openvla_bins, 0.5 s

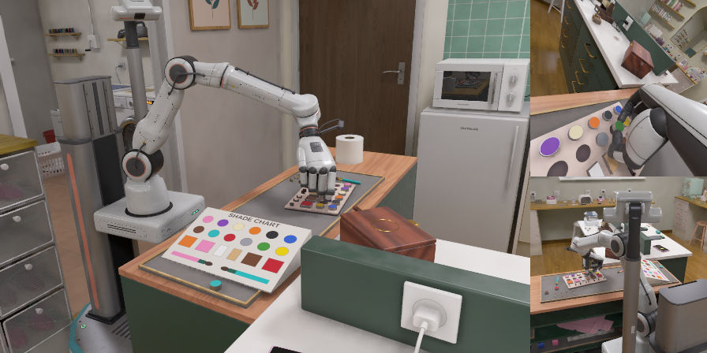R 179 71 1333, 4 95 32, 15 32 -94, 9, tips 24 45 154, 25 86 156, 9 64 89, -15 60 80, -31 60 72. Base. Camera 535, -4 -94 -33

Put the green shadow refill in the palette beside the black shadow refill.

127 136 131 128 128 128 0 127 125 129 127 132 130 128 128 128 128 128 128 128 128 128 128 128 128
